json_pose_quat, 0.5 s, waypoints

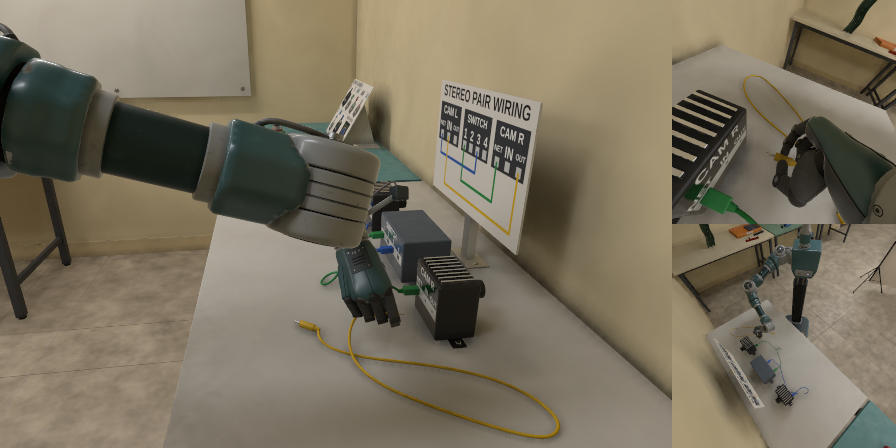R 560 -294 35, 28 -19 -94, -68 -73 -6, 1, tips 19 35 107, 20 55 109, 6 46 62, -11 43 55, -23 42 51. Base. Camera 9 -636 463, 71 59 -37, 64 -77 0
{"arm": {"position": [0.560, -0.294, 0.035], "rotation": [0.036, 0.914, -0.366, 0.168], "gripper": 0.001, "thumb": [0.019, 0.035, 0.107], "index": [0.020, 0.055, 0.109], "middle": [0.006, 0.046, 0.062], "ring": [-0.011, 0.043, 0.055], "little": [-0.023, 0.042, 0.051]}, "base": [0.000, 0.000, 0.000]}

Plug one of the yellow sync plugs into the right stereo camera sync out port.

{"arm": {"position": [0.584, -0.320, 0.036], "rotation": [0.046, 0.906, -0.372, 0.196], "gripper": 0.000, "thumb": [0.020, 0.047, 0.100], "index": [0.021, 0.043, 0.102], "middle": [0.006, 0.045, 0.062], "ring": [-0.011, 0.044, 0.055], "little": [-0.022, 0.042, 0.051]}}
